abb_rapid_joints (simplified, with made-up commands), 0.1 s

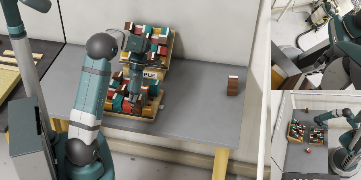R joints -52 30 99 88 167, 309 302 110, -10 9 -99, -47 -88 -3, 32, tips 6 14 123, 15 79 126, 7 43 74. Torso joints 591. Base. Camera 52 -913 1270, 16 73 -66, 97 -25 -4
MoveAbsJ [-51.5,29.5,98.9,87.7,166.9], v10, fine, tool0;
g_MoveTo 32.4;
Set_thumb [6.1,13.6,123.2];
Set_index [15.2,79.0,125.6];
Set_middle [6.6,43.1,74.0];
Set_torso [590.7];
Set_base [0.0,0.0,0.0];

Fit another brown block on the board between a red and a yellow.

MoveAbsJ [-51.7,30.9,97.9,88.7,167.4], v60, fine, tool0;
g_MoveTo 29.7;
Set_thumb [20.2,16.1,125.3];
Set_index [15.3,78.7,125.6];
Set_middle [6.6,43.2,74.1];
Set_torso [589.7];
